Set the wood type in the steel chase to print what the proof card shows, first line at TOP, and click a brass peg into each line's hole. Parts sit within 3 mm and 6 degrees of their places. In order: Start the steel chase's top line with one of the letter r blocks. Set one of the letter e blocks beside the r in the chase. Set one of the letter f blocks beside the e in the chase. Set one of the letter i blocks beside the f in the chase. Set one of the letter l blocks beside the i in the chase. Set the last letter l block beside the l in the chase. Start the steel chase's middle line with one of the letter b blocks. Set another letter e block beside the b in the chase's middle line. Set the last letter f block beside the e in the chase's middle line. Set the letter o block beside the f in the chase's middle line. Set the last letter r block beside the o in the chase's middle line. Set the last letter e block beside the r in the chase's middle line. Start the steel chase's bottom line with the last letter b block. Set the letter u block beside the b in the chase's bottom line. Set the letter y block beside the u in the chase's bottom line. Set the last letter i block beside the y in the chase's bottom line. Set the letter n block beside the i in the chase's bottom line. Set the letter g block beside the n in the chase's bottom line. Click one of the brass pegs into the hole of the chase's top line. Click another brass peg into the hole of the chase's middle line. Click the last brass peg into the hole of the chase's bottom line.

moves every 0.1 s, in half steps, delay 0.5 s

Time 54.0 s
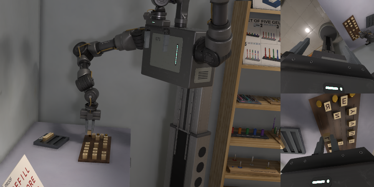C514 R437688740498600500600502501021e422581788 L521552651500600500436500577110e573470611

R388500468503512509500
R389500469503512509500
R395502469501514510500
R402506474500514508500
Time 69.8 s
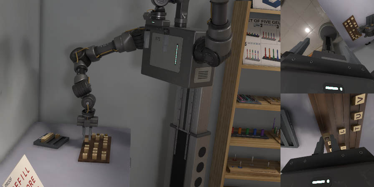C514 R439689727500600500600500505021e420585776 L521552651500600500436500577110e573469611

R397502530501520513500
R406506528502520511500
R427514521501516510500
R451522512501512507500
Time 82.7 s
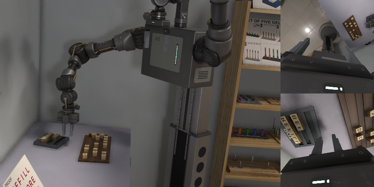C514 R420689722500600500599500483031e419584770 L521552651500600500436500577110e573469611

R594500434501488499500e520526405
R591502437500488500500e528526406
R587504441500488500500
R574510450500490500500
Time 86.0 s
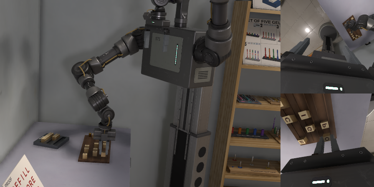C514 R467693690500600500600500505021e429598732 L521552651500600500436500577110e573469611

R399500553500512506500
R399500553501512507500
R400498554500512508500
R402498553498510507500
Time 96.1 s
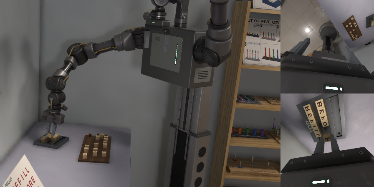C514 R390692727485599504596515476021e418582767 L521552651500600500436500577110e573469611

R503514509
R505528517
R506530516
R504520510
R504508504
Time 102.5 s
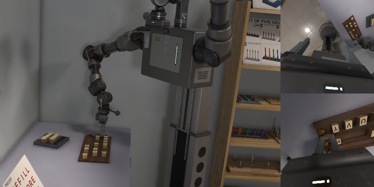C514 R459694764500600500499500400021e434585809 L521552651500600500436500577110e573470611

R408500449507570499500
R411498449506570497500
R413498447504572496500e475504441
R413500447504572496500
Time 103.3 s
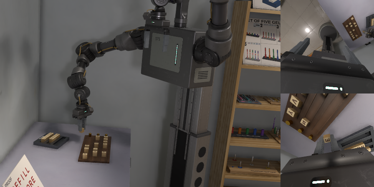C514 R427687746505600504434506425021e424582792 L521552651500600500436500577110e573469611

R411502446502570496500
R414506449500568497500
R436516461500556497500
R458524476500542497500
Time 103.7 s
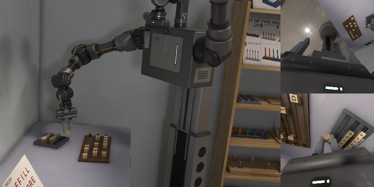C514 R408688735511599504406511468021e421585778 L521552651500600500436500577110e573470611

R481522491500522500500
R493514498
R499506501
hold
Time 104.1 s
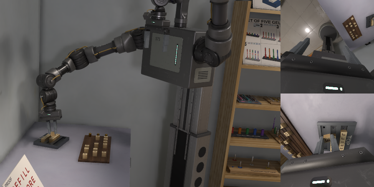C514 R392689724515599498402516514021e420589760 L521552651500600500436500577110e573470611

R500502500
hold
hold
hold
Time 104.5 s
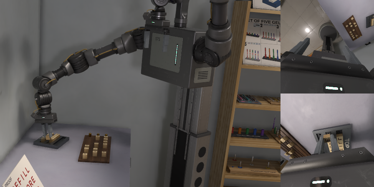C514 R389692723515599496404516524021e421591754 L521552651500600500436500577110e573470611

hold
R503514509
R505526514
R505528512
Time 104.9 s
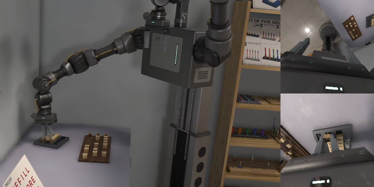C514 R389693723515599496404516524021e421591754 L521552651500600500436500577110e573470611

R503520509
R497510506
R494504505
R497504506503500509500
R501508510505500517500
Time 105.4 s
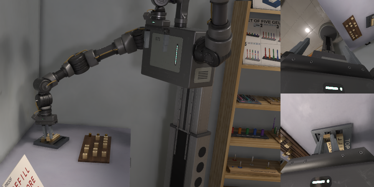C514 R390696724515599496404516524021e422593754 L521552651500600500436500577110e573470611

R505510514506500521500
R507510513505500520500
R504506507501500513500
R501502501500500506515
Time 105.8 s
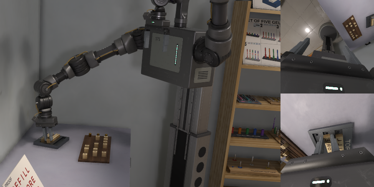C514 R390698726515599496404515524021e423594754 L521552651500600500436500577110e573470611

R501500499500500500509
hold
hold
R500498503
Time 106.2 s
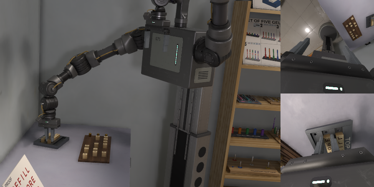C514 R391700728501600500403501524021e423595765 L521552652500600500436500577110e573470611

R500486503
R501470499
R515454486
R532446476e488470522
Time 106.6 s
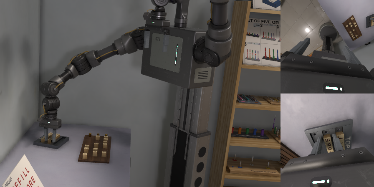C514 R391700727500600500403500524030e423595765 L521552651500600500436500577110e573470611

R558458457500496500500
R581480444500494500500
R595494431500488500500
R595498428500486500500
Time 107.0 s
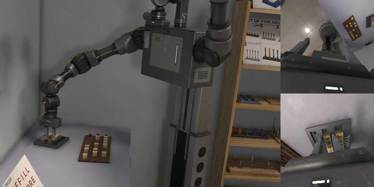C514 R391696727500600500403500524030e422592768 L520552651500600500436500577110e573470611

R595500428501484499500
R595500431501484499500
R595500431499484499500
R593500433499484499500e512520437
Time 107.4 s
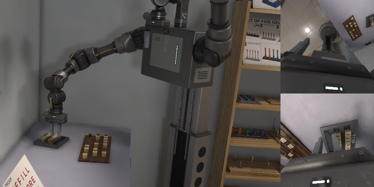C514 R404689718499600500402500521030e422591768 L521552652500600500436500577110e573470611

R589502437501484499500e510508425
R580506439500484500500e510504423
R561516454500488500500e515510443
R539522472500490500500
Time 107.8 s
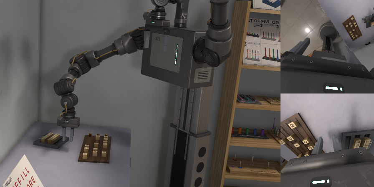C514 R424689703500600500400500509030e424597758 L521552651500600500436500577110e573470611

R519520488
R506514497
R499508501
hold
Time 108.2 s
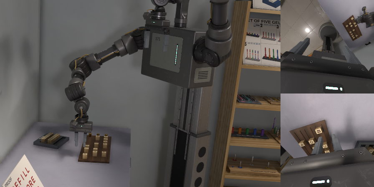C514 R441690690500600500400500498030e426599744 L521552651500600500436500577110e573470611

hold
hold
R501514501
R503528503
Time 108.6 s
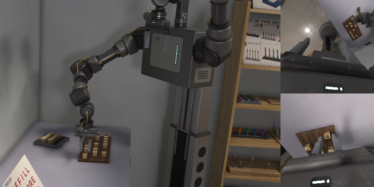C514 R445694688500600500400500495030e428601741 L521552651500600500436500577110e573470611

R503530503
R500522500
R500514500
hold
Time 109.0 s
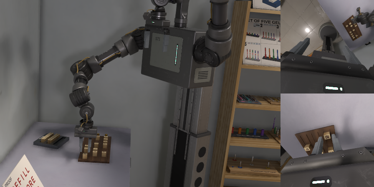C514 R445694688500600500400500495030e429601741 L521552651500600500436500577110e573470611

hold
hold
R500500500500500500470
hold
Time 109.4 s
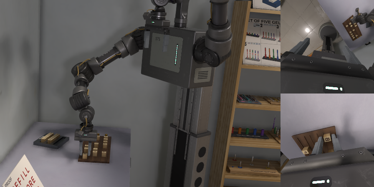C514 R445700688500600500400500495030e430604741 L521552651500600500436500577110e573470611

hold
hold
hold
hold
R500492500
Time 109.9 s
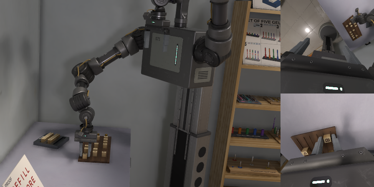C514 R445700688500600500400500495025e430604741 L521552651500600500436500577110e573470611

R500478500
R496460504
R490442512
R476444533501502499500
R461464558500504497500
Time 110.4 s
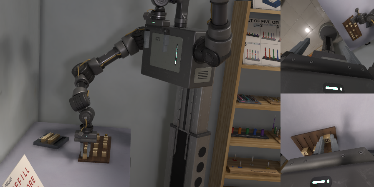C514 R445700688500600500400500495021e430604741 L521552651500600500436500577110e573470611

R446484574500508494500e474470578
R440494583499510493500e480470584
R440498583499512493500
R443500583499514493500
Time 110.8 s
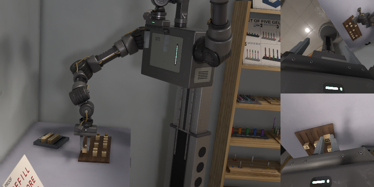C514 R443690691500600500400500495021e426599745 L521552651500600500436500577110e573470611

R443500583502514493500
R443500580500514494500
R443500580499514493500
R440500583499514493500
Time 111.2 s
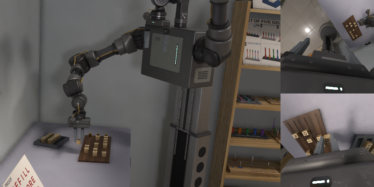C514 R431687707504600499400504502021e422593762 L520552652500600500436500577110e573469611

R440500583499514493500
R443504580499512493500
R451512568500512494500
R466520548499510496500
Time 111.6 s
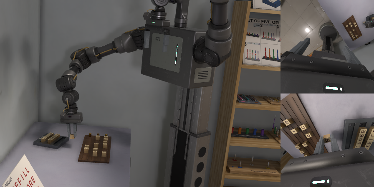C514 R419687724509600499401509512021e422588777 L521552651500600500436500577110e573470611

R479522528
R491516511500502500500
R499510501
hold
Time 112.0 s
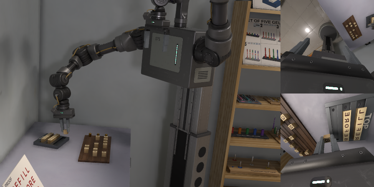C514 R408689741514599497403515521021e423585786 L521552652500600500436500577110e573470611

hold
hold
R503516506
R503530509
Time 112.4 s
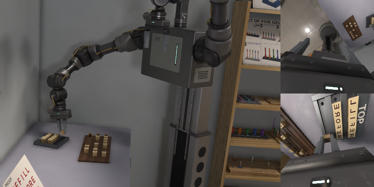C514 R405692744515599496404516524021e424587786 L521552651500600500436500577110e573470611

R504530507
R501518504
R497508506
R494504505e496496496
R497504503503500509500
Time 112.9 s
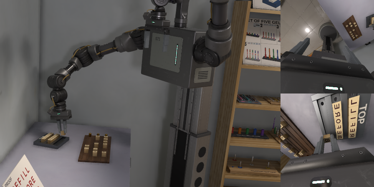C514 R405694745515599496404515524021e424589785 L521552651500600500436500577110e573470611

R501506501504500516500
R503510506503500521500
R505510506505500520500
R504508504504500513500
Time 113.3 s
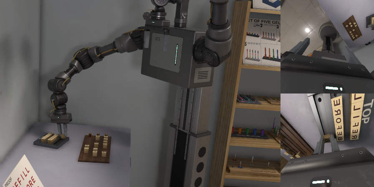C514 R405698746515599496404515524021e424590784 L521552651500600500436500577110e573470611

R501502501501500504515
R501500501500500500510
hold
R501500499
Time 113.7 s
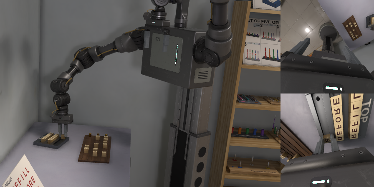C514 R406700747504600499403504524021e426590788 L521552651500600500436500577110e573470611

hold
hold
R500498500
R500486500
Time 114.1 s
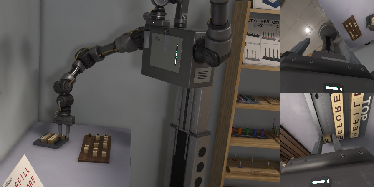C514 R406700747500600500403500524036e426590789 L521552651500600500436500577110e573470611

R503470500
R517454498
R537446493
R566458488500498500500
R588480483500494500500
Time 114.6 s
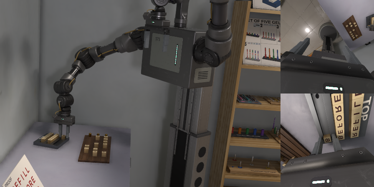C514 R406700747500600500403500524031e426589789 L521552651500600500436500577110e573470611

R601494482500488500500
R603498481499486499500
R604500483500484497500
R601500482501484499500e502522482
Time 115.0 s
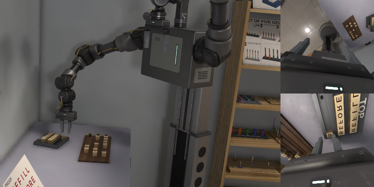C514 R411690746500600500403500524031e426584794 L521552651500600500436500577110e573470611

R600500484500484500500e501524475
R600500481500484500500
R600504481500484500500
R595508482500484500500
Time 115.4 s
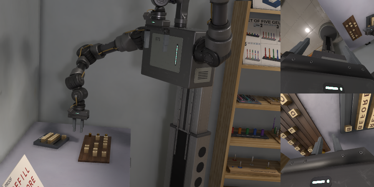C514 R432689743500600500401500516031e427588795 L521552651500600500436500577110e573470611

R575516487501486499500
R547522492501490499500
R524520497
R508514500
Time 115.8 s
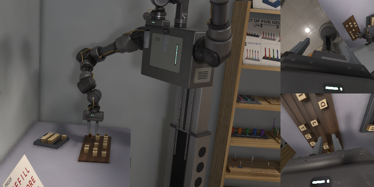C514 R452689739499600500400499504031e428594789 L521552651500600500436500577110e573470611

R500508500
hold
hold
R500500500
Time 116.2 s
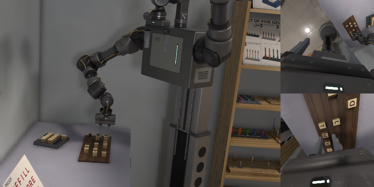C514 R466692737500600501400500495031e431602783 L521552651500600500436500577110e573470611

hold
hold
hold
hold
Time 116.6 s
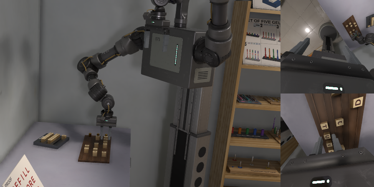C514 R467694736500600500400500495031e431602783 L521552651500600500436500577110e573470611

R501514501
R501528501
R501530501
R500522500
R501514501
R500506500
hold
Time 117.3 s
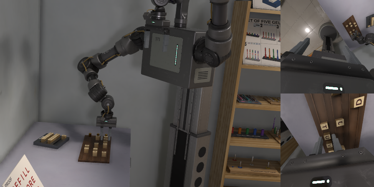C514 R467697737500600501400500495031e432603784 L521552651500600500436500577110e573470611

hold
R500500500500500500469
hold
hold
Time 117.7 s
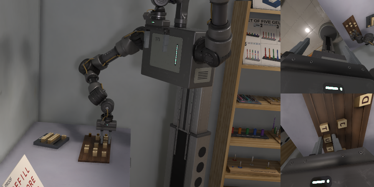C514 R467700737500600500400500495031e433605784 L521552651500600500436500577110e573470611

hold
hold
hold
R500498500
R500486500
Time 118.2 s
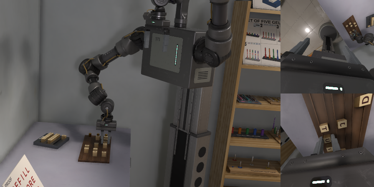C514 R467700737500600500400500495021e433605784 L521552651500600500436500577110e573470611

R497470500
R489450500
R473440500
R441452501499502499500
R409474502499506496500
R392490502502512493500
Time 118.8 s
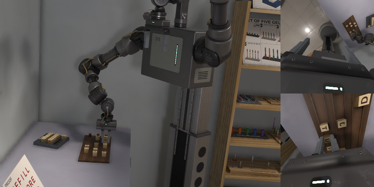C514 R466697737500600500400500495021e432603784 L521552651500600500436500577110e573470611

R387496501500516492500e484456515
R387500501499516493500e486462508
R388500500499516493500
R390498499499516493500
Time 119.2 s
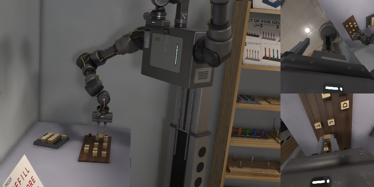C514 R455688737501600500400501497021e428594788 L521552651500600500436500577110e573470611

R390498502499516493500
R392502502499516493500
R404508499499516493500
R427516497499514493500
